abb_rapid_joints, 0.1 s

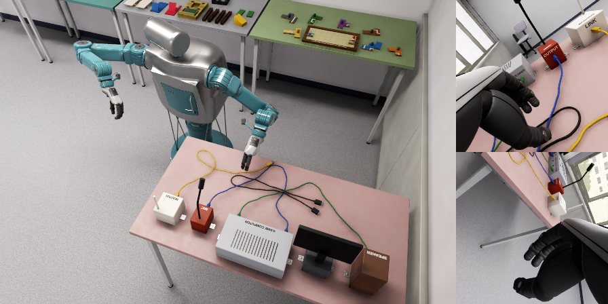R joints 111 72 -80 140 85 -60 -4, 446 -191 133, 32 -11 -94, 34 94 0, 30, tips 15 24 124, 21 69 126, 5 69 125. L joints -8 44 60 126 67 -81 7, 415 508 91, 27 -9 -96, -95 -19 -25, 36, tips 15 -22 125, 21 -72 125, 4 -73 125. Torso joints 163. Base. Camera 1259 851 1286, -56 -29 -77, -44 90 -1
T_ROB_R: MoveAbsJ [110.9,71.9,-80.2,139.6,85.2,-60.2,-4.4], vmax, fine, tool0;
T_ROB_R: g_MoveTo 30.0;
T_ROB_R: Set_thumb [15.5,24.2,124.1];
T_ROB_R: Set_index [21.2,69.2,125.6];
T_ROB_R: Set_middle [4.5,69.2,124.9];
T_ROB_L: MoveAbsJ [-7.6,44.4,59.7,125.9,67.2,-80.5,7.1], vmax, fine, tool0;
T_ROB_L: g_MoveTo 35.6;
T_ROB_L: Set_thumb [15.5,-21.9,124.6];
T_ROB_L: Set_index [21.5,-72.2,125.4];
T_ROB_L: Set_middle [4.1,-72.8,125.3];
Set_torso [162.9];
Set_base [0.0,0.0,0.0];

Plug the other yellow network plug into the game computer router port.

T_ROB_R: g_MoveTo 29.4;
T_ROB_R: Set_thumb [15.8,24.5,124.4];
T_ROB_R: Set_index [21.3,69.8,125.4];
T_ROB_R: Set_middle [4.5,69.2,125.0];
T_ROB_L: MoveAbsJ [-9.7,40.2,65.0,128.0,63.4,-82.9,11.9], vmax, fine, tool0;
T_ROB_L: Set_thumb [15.3,-21.7,124.6];
T_ROB_L: Set_index [21.4,-72.2,125.4];
T_ROB_L: Set_middle [4.3,-72.9,125.2];
Set_base [0.0,0.2,0.0];
